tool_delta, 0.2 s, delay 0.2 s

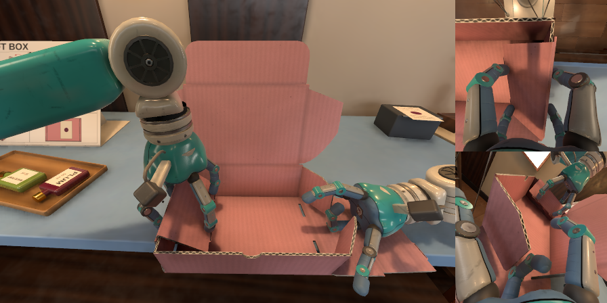R 136 260 214, -97 24 -3, -2 1 100, 126, tips 0 -102 103, 48 0 123, 0 98 106, 16 0 75. L -64 236 222, 7 100 0, -72 5 -69, 85, tips 0 46 123, 52 0 124, 0 -52 123, -47 0 123. Base. Head 2 31. Camera 1128, 0 52 85, 100 0 0

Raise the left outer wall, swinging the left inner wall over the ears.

R493500501500501501500t500500500i500500500m500501499r495500518 L500503481516515501476t500490499i482500499m500521498r516500499 B500500500 E501499
